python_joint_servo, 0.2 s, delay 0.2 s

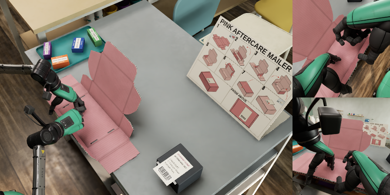R joints 43 41 -52 120 18 -56 79, 524 -21 899, 24 53 -82, 97 -8 23, 30, tips 15 15 107, 16 78 107, 6 44 74, -10 40 66, -22 39 60. L joints 66 28 -60 91 56 -85 30, 521 51 857, -33 6 -94, -86 39 32, 96, tips 17 5 124, 21 -105 125, 4 -112 123, -12 -107 122, -28 -104 102. Torso joints 228. Base. Camera 324 -758 1895, 38 50 -78, 80 -60 0
right.servo_j([0.744, 0.720, -0.901, 2.093, 0.313, -0.972, 1.384])
right.gripper.move(0.030)
right.move_thumb(0.015, 0.015, 0.107)
right.move_index(0.016, 0.078, 0.107)
right.move_middle(0.006, 0.044, 0.074)
right.move_ring(-0.010, 0.040, 0.066)
right.move_little(-0.022, 0.039, 0.060)
left.servo_j([1.150, 0.486, -1.042, 1.596, 0.982, -1.484, 0.522])
left.gripper.move(0.096)
left.move_thumb(0.017, 0.005, 0.124)
left.move_index(0.021, -0.105, 0.125)
left.move_middle(0.004, -0.112, 0.123)
left.move_ring(-0.012, -0.107, 0.122)
left.move_little(-0.028, -0.104, 0.102)
torso.move(0.228)
base.move(0.000, 0.000, 0.000)

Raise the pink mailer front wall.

right.servo_j([0.780, 0.975, -0.879, 2.012, 0.930, -0.662, 1.121])
right.gripper.move(0.031)
right.move_little(-0.021, 0.039, 0.060)
left.servo_j([1.148, 0.464, -1.053, 1.533, 1.002, -1.490, 0.495])
left.move_thumb(0.017, 0.000, 0.125)
left.move_index(0.021, -0.106, 0.124)
left.move_middle(0.003, -0.129, 0.119)
